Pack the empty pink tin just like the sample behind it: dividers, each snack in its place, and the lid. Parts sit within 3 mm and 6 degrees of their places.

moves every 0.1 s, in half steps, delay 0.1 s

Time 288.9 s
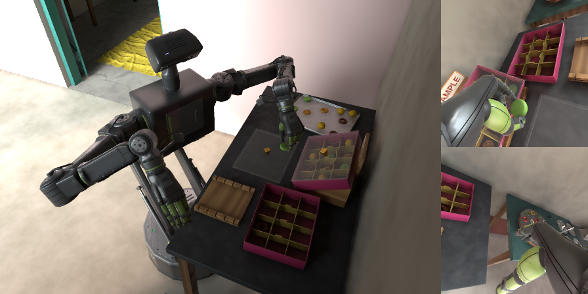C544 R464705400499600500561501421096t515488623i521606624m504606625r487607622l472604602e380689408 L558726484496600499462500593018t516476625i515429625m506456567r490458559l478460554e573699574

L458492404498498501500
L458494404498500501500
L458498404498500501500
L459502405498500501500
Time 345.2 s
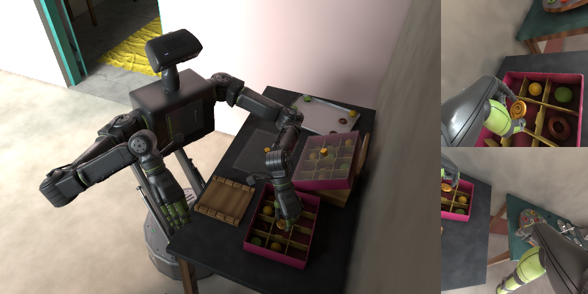C544 R464705400499600500561501421096t515488623i521606624m504606625r487607622l472604602e380689408 L549745412500600500461500592023t514480624i515429626m506455566r490458559l478459554e565710506

hold
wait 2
L501496507
L502496509
L502498506
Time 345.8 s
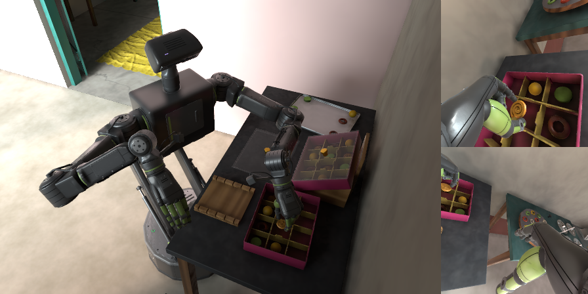C544 R464705399499600501561501421096t515488623i521606624m504606625r487607622l472604602e380689408 L549744413500600500461500592023t514480624i515429626m506455566r490458559l478459554e565710506

hold
hold
L501512502
L501528502
L500540503
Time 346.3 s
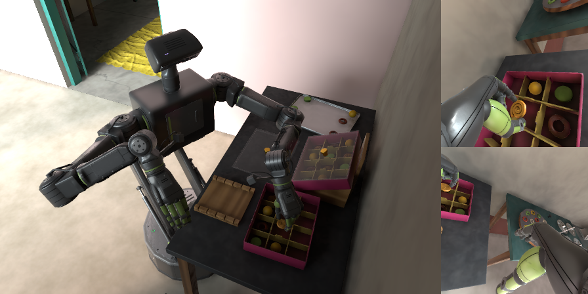C544 R464705400499600501561501421096t515488623i521606624m504606625r487607622l472604602e380689408 L549747413500600500461500592023t514480624i515429626m506455566r490458559l478459554e565711507

L500544503
L501536502
L501526502
L500512503
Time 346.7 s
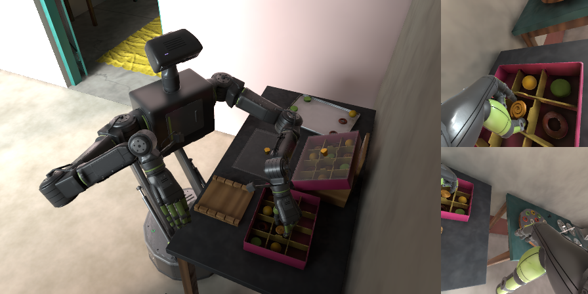C544 R464705399499600501561501421096t515488623i521606624m504606625r487607622l472604602e380689408 L549755412500600500461500592023t514480624i515429626m506455566r490458559l478459554e564716507

hold
hold
Lt500495500i501505499
Lt500498500i500502500
L501496502t500501500i500499500
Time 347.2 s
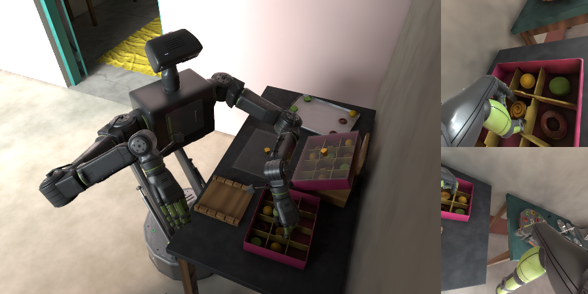C544 R464705400499600501561501421096t515488623i521606624m504606625r487607622l472604602e380689408 L549757413500600500461500592023t514481624i515429626m506455566r490458559l478459554e564716508

L501494502t500502500i500497500
L500480503
L500464503t500500499i500500499
L500452503t500504500i500494500m500501502r500500502l500500502
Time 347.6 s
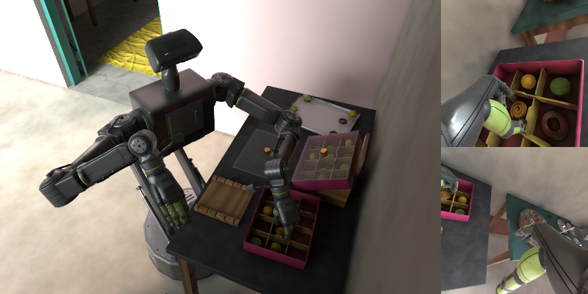C544 R464705399499600501561501421096t515488623i521606624m504606625r487607622l472604602e380689408 L549754413500600500461500592027t514482625i515427626m506455566r490458559l478459554e564714507

L501446507t501503500m500501505l500501504
L507454525500498500500i500495500m500500506e514476515
L514464545i500499500m500500505r500500502l501501503e523480533
L522466567500496500500m500500503r500500502l501501502e529486551
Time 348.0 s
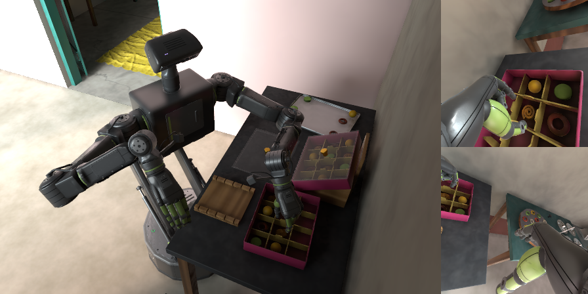C544 R464705399499600501561501421096t515488623i521606624m504606625r487607622l472604602e380689408 L550744416500600500460500592032t515485624i515421625m506456571r490458561l478460557e567709511

L527466586500496500500m500500502r500500502e534488570
L528466595500496500500r500500502l500500501
L531466598501496502500t500499500m500500501
L532468599501496502500
